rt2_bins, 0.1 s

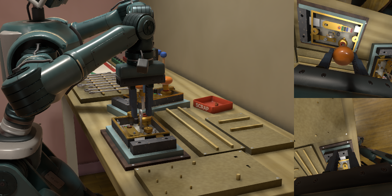R 302 -388 144, -1 1 -100, -98 -19 1, 26. L 336 -144 146, 0 0 -100, -18 98 0, 51. Base. Camera 201 -1373 460, 11 96 -27, 99 -13 -3

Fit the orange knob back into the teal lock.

0 128 128 128 128 128 128 195 129 128 128 128 128 129 160 128 128 128
